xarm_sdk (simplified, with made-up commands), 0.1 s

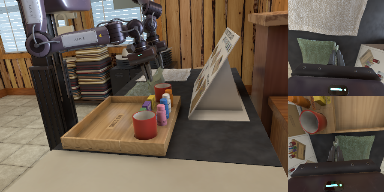R 457 -115 98, 21 0 -98, -98 0 -21, 4. L 457 122 97, 21 0 -98, 98 0 21, 4. Base. Camera 697 -1001 341, -28 90 -33, 96 26 -9
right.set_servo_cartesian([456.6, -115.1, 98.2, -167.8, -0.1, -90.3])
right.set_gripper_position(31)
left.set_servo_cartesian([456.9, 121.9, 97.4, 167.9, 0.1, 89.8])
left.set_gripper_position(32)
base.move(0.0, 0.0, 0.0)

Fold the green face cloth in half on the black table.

right.set_servo_cartesian([436.4, -114.7, 96.4, -166.2, 0.1, -90.0])
right.set_gripper_position(0)
left.set_servo_cartesian([436.7, 122.7, 95.5, 166.2, 0.0, 89.8])
left.set_gripper_position(0)
base.move(0.1, -0.1, 0.0)
